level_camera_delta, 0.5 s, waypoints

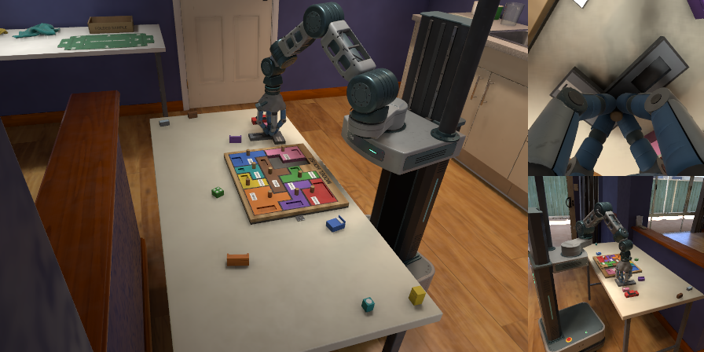R 47 697 1374, 0 100 0, -21 0 98, 9, tips 0 -13 158, 14 0 158, 0 15 158, -14 0 158. Base. Camera 729, 1 56 83, 100 -3 0

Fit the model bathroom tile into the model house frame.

R501474496500500500491t500521487i468500477m500469478r532500477 B500500500
